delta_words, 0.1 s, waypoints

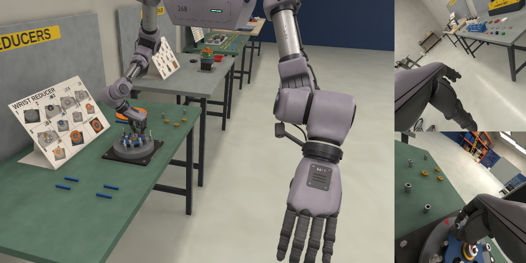R -254 619 1183, 1 100 3, 97 -2 26, 3, tips 15 33 124, 21 58 126, 5 44 66, -12 42 58, -28 40 52. L 183 393 375, 0 100 0, 42 0 91, 96, tips 15 12 123, 26 -105 124, 5 -106 125, -16 -106 122, -40 -102 103. Base. Camera 692, 1 46 89, 100 -3 0

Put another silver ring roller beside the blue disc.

R right 1 down 2 tipaway 0 close 3t500500499i500499499m500500500r500500501l500500500 L right 0 B501500500
